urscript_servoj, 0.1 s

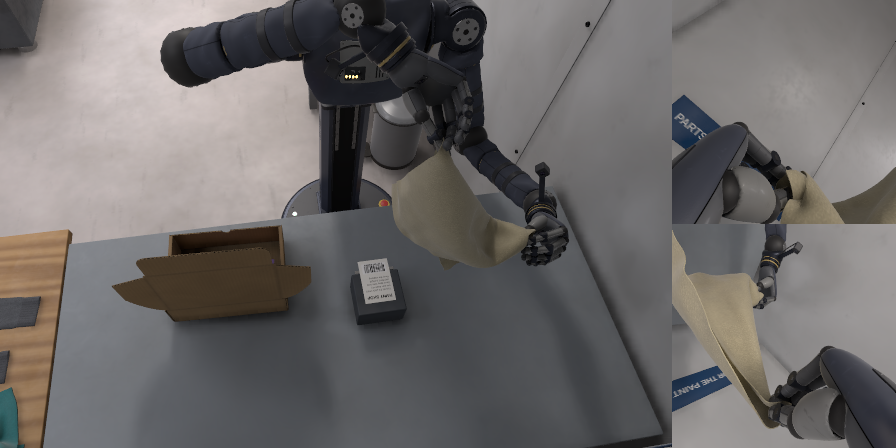R joints 124 26 -78 89 96 -61 -74, 569 18 644, 94 14 -30, -27 85 -46, 0, tips 18 44 125, 22 56 127, 6 42 123, -13 47 122, -27 49 109. L joints 16 13 11 94 120 -37 -22, 612 238 358, 41 -89 22, -71 -46 -54, 0, tips 14 -39 125, 21 -49 125, 5 -49 125, -12 -47 121, -28 -49 110. Torso joints 799. Base. Camera 986 -214 1196, -49 9 -87, 14 99 3
servoj([2.1661, 0.4489, -1.3688, 1.5450, 1.6824, -1.0712, -1.2946]) # right
rq_move(255) # right
set_thumb([0.018, 0.044, 0.125]) # right
set_index([0.022, 0.056, 0.127]) # right
set_middle([0.006, 0.042, 0.123]) # right
set_ring([-0.013, 0.047, 0.122]) # right
set_little([-0.027, 0.049, 0.109]) # right
servoj([0.2872, 0.2304, 0.1983, 1.6371, 2.0952, -0.6506, -0.3807]) # left
rq_move(255) # left
set_thumb([0.014, -0.039, 0.125]) # left
set_index([0.021, -0.049, 0.125]) # left
set_middle([0.005, -0.049, 0.125]) # left
set_ring([-0.012, -0.047, 0.121]) # left
set_little([-0.028, -0.049, 0.110]) # left
set_torso([0.799])
set_base([0.000, 0.000, 0.0000])

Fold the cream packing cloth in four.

servoj([2.1152, 0.5158, -1.3469, 1.5991, 1.6906, -1.0188, -1.2203]) # right
set_thumb([0.020, 0.077, 0.107]) # right
set_index([0.019, 0.033, 0.117]) # right
set_middle([0.005, 0.038, 0.120]) # right
set_little([-0.028, 0.049, 0.109]) # right
servoj([0.2795, 0.2332, 0.2357, 1.6842, 2.0593, -0.6257, -0.4433]) # left
set_thumb([0.020, -0.074, 0.107]) # left
set_index([0.019, -0.028, 0.115]) # left
set_middle([0.005, -0.040, 0.120]) # left
set_base([0.000, 0.000, 0.0003])
